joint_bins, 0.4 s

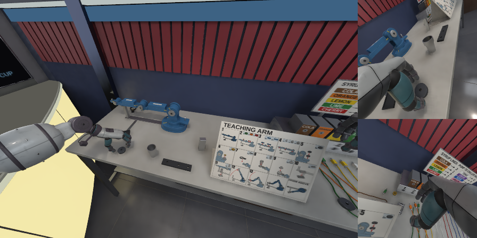R joints 111 101 -88 117 64 -68 51, 539 -641 1112, -1 0 -100, 86 -50 -1, 54, tips 21 21 153, 30 95 154, 5 96 154. L joints 57 71 -50 101 96 -51 -41, 630 389 883, 0 0 -100, -55 84 0, 60, tips 21 -17 153, 30 -98 155, 6 -98 154. Torso joints 503. Base. Head 3 39. Camera 186 5 1483, 78 4 -63, 5 -100 0

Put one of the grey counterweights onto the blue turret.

128 128 128 128 128 128 128 117 128 128 128 128 128 128 128 128 128 129 128 122 127 128 133 126 129 128 128 128 128 128 128 128 128 128 128 128 128 128 128 128
